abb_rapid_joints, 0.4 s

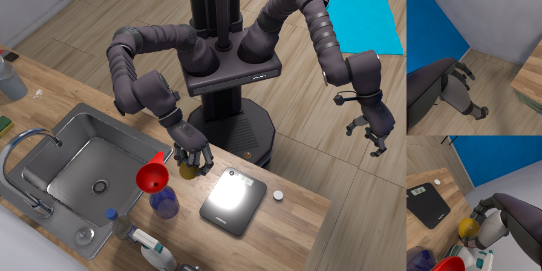R joints 39 39 59 57 144 -60 120, 731 -294 300, 33 -22 -92, 59 81 1, 47, tips 17 10 140, 21 74 141, 4 71 141, -9 32 70, -22 32 62. L joints -27 38 -26 69 -24 46 38, 758 228 232, 0 -5 -100, -93 -36 2, 50, tips 15 4 140, 15 -88 140, 7 -35 79, -9 -32 70, -23 -32 62. Torso joints 538. Camera 1186 -292 1109, -56 6 -83, 23 97 -9
T_ROB_R: MoveAbsJ [38.5,39.2,58.9,57.1,143.7,-60.3,120.0], vmax, fine, tool0;
T_ROB_R: g_MoveTo 47.4;
T_ROB_R: Set_thumb [16.6,9.8,140.1];
T_ROB_R: Set_index [21.3,73.6,140.9];
T_ROB_R: Set_middle [3.8,70.9,141.3];
T_ROB_R: Set_ring [-8.9,32.2,70.1];
T_ROB_R: Set_little [-22.3,31.5,62.3];
T_ROB_L: MoveAbsJ [-26.5,38.2,-25.6,68.8,-23.5,46.0,37.7], vmax, fine, tool0;
T_ROB_L: g_MoveTo 50.2;
T_ROB_L: Set_thumb [15.2,4.0,139.6];
T_ROB_L: Set_index [15.0,-87.6,140.4];
T_ROB_L: Set_middle [6.8,-34.9,79.3];
T_ROB_L: Set_ring [-8.8,-32.1,69.9];
T_ROB_L: Set_little [-22.6,-31.8,62.4];
Set_torso [538.0];

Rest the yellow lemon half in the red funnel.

T_ROB_R: MoveAbsJ [50.9,41.7,69.3,51.4,143.3,-68.5,109.3], vmax, fine, tool0;
T_ROB_R: g_MoveTo 32.9;
T_ROB_R: Set_thumb [17.1,12.3,139.9];
T_ROB_R: Set_index [21.3,72.2,140.7];
T_ROB_R: Set_middle [3.8,69.4,140.9];
T_ROB_R: Set_ring [-8.9,32.2,70.2];
T_ROB_R: Set_little [-22.3,31.5,62.4];
T_ROB_L: MoveAbsJ [-26.5,38.2,-25.7,68.8,-23.5,45.9,37.8], vmax, fine, tool0;
T_ROB_L: g_MoveTo 50.7;
T_ROB_L: Set_thumb [15.2,4.1,139.5];
T_ROB_L: Set_index [15.1,-88.1,140.0];
T_ROB_L: Set_middle [6.8,-34.9,79.5];
T_ROB_L: Set_ring [-8.8,-32.3,69.2];
T_ROB_L: Set_little [-22.6,-31.9,61.8];
